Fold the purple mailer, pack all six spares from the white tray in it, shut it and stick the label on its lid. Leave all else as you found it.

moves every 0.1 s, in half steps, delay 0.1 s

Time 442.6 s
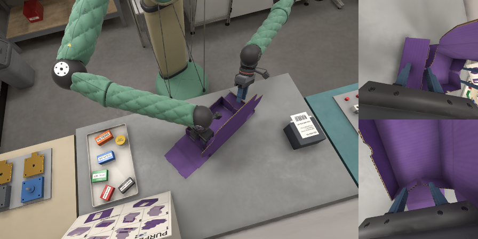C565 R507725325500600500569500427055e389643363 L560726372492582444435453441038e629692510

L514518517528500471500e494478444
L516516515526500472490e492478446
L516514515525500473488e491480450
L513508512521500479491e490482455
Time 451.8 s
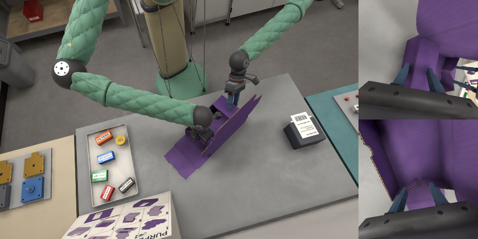C565 R507725325499600500569500427055e389643363 L547723361495581441435453441045e638661484

L496512498519496467500
L501514502516496470496
L504516505513498473500e465486448
L503516503512498474489e467482449
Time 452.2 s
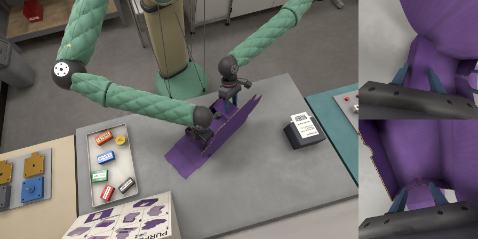C565 R507725325499600500569500427055e390643363 L547726360516586452428477434048e631656471

L504518505513498473500e464488452
L504520505513498473490e462496456
L508524503507500478500e469504471
L511532501501500486490e478510484
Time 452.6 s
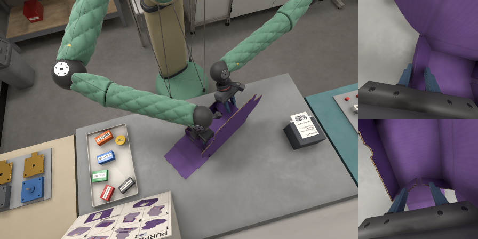C565 R507725325499600500569500427056e390643363 L548729361533585460427497432031e625653462

L518530500495500491486
L520530501493500492500
L520538501
R500516506 L517542501
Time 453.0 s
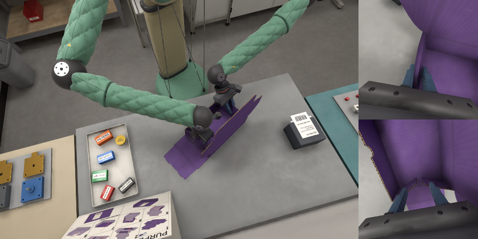C565 R507725325499600500569500427055e390643363 L550734361539581457426500433019e623654461

L512534505
L510526505
L511524504
L511522504497500497489
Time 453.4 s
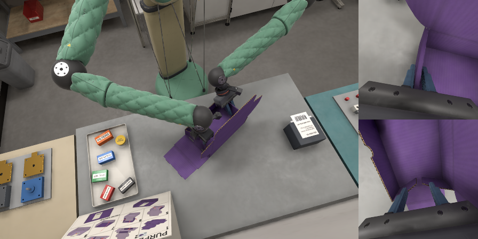C565 R507725325499600500569500427055e390643363 L550737361538583459426500432017e622656461

hold
L513520502
hold
hold
